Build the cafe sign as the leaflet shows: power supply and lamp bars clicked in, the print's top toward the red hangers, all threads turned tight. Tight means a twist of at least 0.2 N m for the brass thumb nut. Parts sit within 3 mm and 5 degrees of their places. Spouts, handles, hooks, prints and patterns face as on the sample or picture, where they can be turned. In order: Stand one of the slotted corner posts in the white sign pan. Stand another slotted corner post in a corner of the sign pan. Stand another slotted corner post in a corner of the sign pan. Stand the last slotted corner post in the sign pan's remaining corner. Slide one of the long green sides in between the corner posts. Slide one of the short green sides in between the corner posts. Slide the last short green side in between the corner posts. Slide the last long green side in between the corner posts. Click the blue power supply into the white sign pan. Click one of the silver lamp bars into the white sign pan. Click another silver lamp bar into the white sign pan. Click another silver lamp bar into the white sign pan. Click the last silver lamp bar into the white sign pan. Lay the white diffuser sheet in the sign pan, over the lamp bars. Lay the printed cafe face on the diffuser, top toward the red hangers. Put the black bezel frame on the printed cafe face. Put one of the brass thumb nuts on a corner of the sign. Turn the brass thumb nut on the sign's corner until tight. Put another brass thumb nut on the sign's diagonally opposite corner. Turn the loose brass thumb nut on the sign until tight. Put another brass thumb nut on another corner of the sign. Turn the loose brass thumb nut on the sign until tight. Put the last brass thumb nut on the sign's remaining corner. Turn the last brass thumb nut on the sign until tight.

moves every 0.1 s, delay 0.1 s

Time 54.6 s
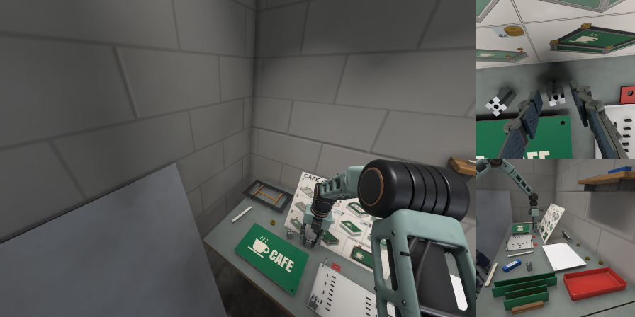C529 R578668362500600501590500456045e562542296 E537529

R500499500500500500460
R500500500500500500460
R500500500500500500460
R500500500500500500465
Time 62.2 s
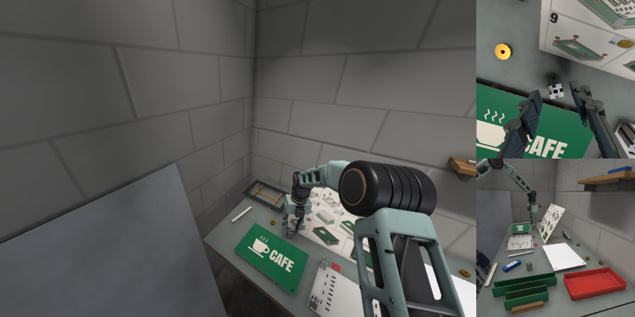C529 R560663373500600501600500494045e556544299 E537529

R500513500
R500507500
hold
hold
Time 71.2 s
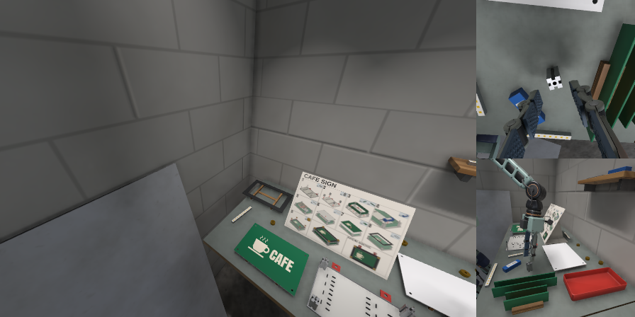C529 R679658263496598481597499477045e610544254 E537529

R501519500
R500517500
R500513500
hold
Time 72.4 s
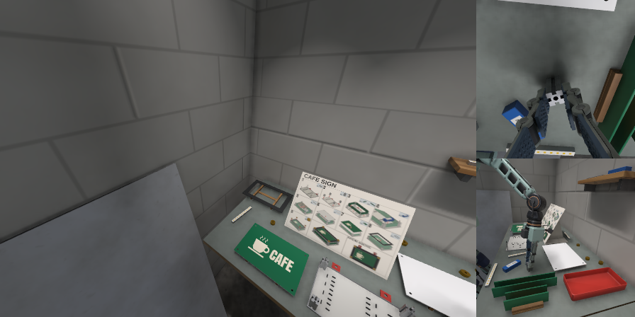C529 R679668263496598481597499476021e613549255 E537529

hold
hold
hold
hold
R497493501
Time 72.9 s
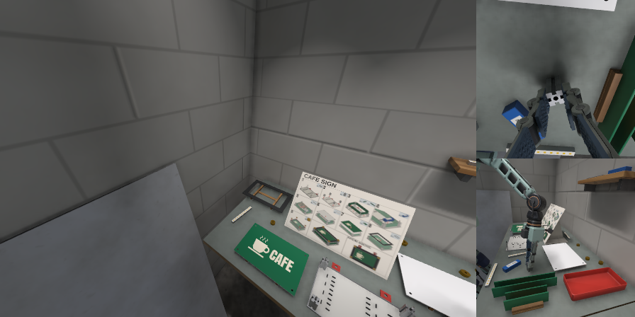C529 R679668263496598481597499476021e613549255 E537529

R491487501500502500500
R478480503500504500500
R466476505500506500500
R457476506500508501500
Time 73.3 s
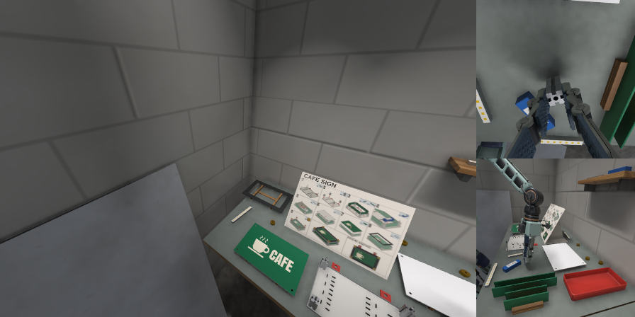C529 R672662264496598482596499472021e609544255 E537529

R451478507500509501500
R450481507500509501500
R449482506500509501500
R449485506499509502500
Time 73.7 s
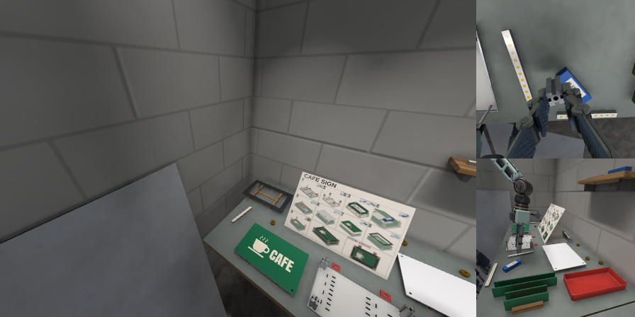C529 R651653267494598483592499460021e595529254 E537529

R448487507499509502500
R448489508500509501500
R449491507500509501500
R452495506500509501500
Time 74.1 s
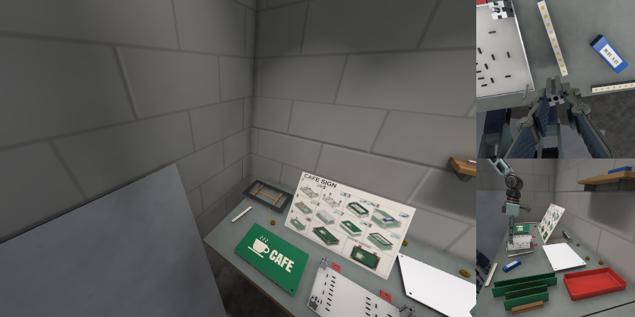C529 R629647269491598484586499448021e580520252 E537529

R458500506500508501500
R472505504500505501500
R486508502500503501500
R495506501
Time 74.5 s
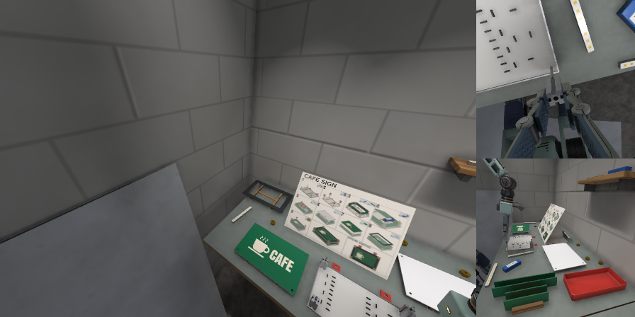C529 R614648271489598485580499440021e571515250 E537529

hold
hold
hold
R501503500
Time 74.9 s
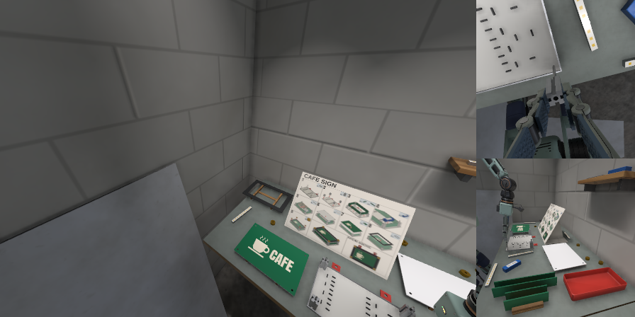C529 R613649271488598485580500440021e572515251 E537529

R501505499499500501500
R501507499
R501507500
R500508500
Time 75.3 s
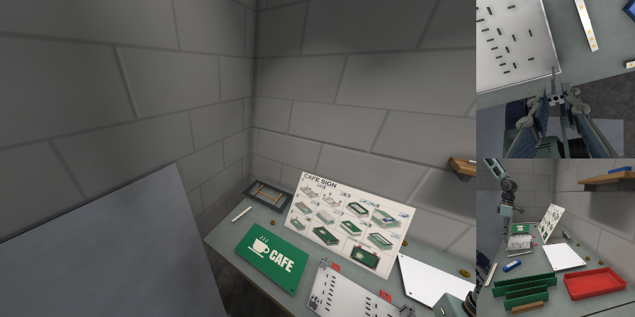C529 R613651271487598484580500440021e573516252 E537529

R499509500
R500511500
R500512500
R500512500
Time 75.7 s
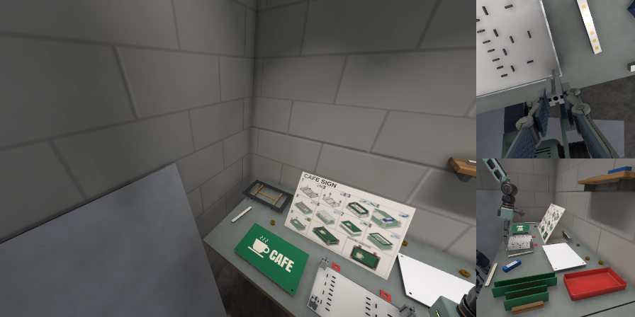C529 R613656271488598484580500440021e576518254 E537529

R500512500
R500513500
R500513500
R500513500
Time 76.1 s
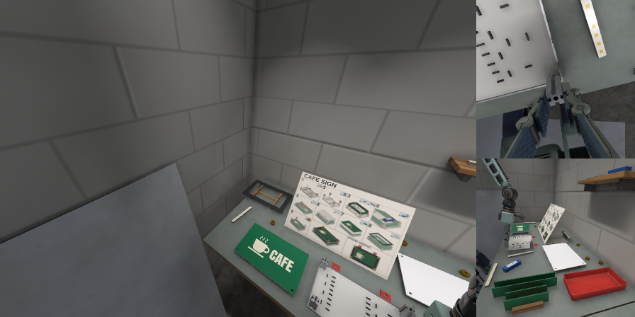C529 R613661271488598484580500440021e579520256 E537529

R500513500
R500510500
R500507500
hold
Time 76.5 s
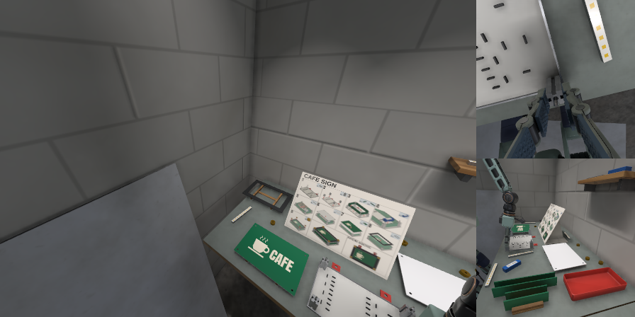C529 R613666271488598484580500440021e582523259 E537529

R500501500
hold
hold
R500500500500500500511
hold
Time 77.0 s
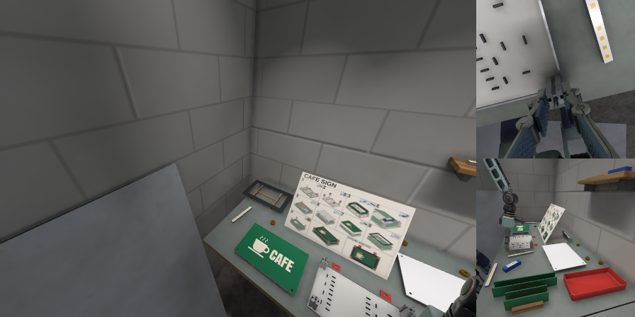C529 R613667271488598484580500440021e583524259 E537529

hold
hold
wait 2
E492504
E469515
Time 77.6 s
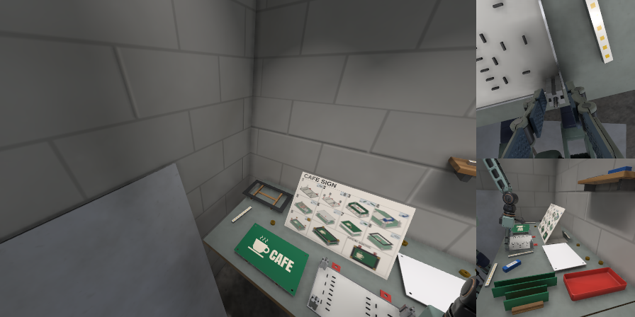C529 R613667271488598484580500440032e583523259 E537529

E436530
E403545
E382555
E376558
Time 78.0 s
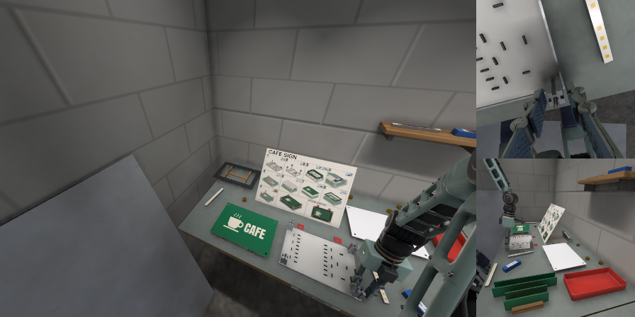C537 R596664302493598481593500464032e570520282 E521537

E387553
E414541
hold
hold
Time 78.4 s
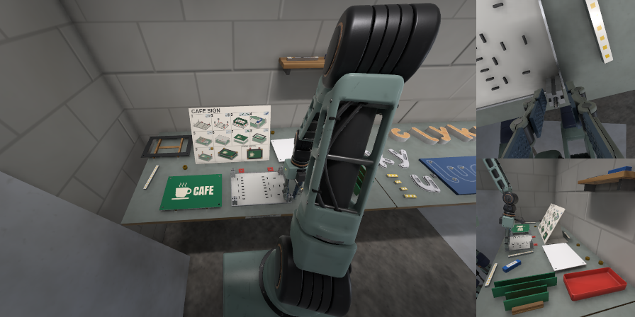C549 R553659340502598480600500509032e538516310 E494549

hold
hold
hold
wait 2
R500493500
